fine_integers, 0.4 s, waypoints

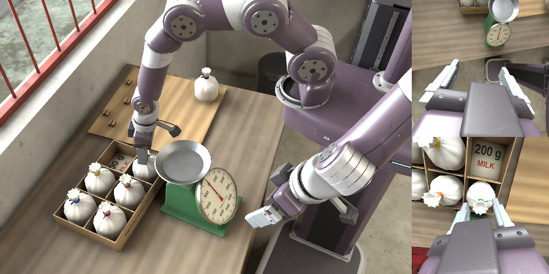R 226 -580 928, 6 -13 -99, -92 -39 0, 54. L 391 -149 1197, -10 -46 -88, -98 21 0, 94. Base. Camera 819 -62 1862, -59 -31 -75, -46 89 -1
22553,-57999,92776,25565,-16866,1841,5383,39138,-14865,119736,17142,-21228,4217,9400,0,0,0

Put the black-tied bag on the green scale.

17080,-58135,97117,23933,-18080,2554,5383,39098,-14768,119781,17139,-21229,4228,9400,3,-2,2
